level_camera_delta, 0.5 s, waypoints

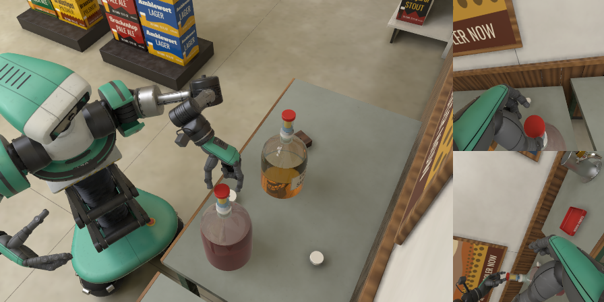R -460 828 409, 87 -17 46, 49 34 -80, 96, tips 15 -12 123, 21 106 124, 4 106 125, -13 107 122, -28 104 102. L -52 858 554, -6 91 -41, -99 0 15, 40, tips 15 -8 124, 15 -82 126, 7 -44 73, -10 -40 64, -22 -40 57. Base. Camera 1252, -4 79 62, 100 5 0

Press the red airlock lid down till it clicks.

R500500500 L524500493529500496497t500497500i500500500m500500501r500500502l500500501 B500500500
